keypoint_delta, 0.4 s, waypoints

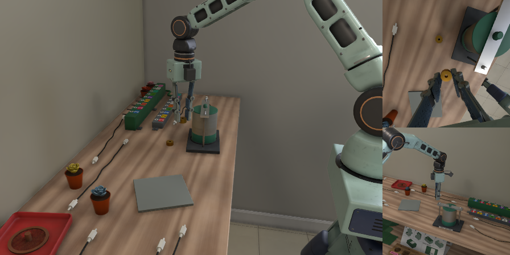R -16 385 981, 0 100 -1, 89 1 47, 27. Base. Camera 1391, 1 40 92, 100 -3 0

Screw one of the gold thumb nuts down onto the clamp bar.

R558454532511501502494501498 B500500500
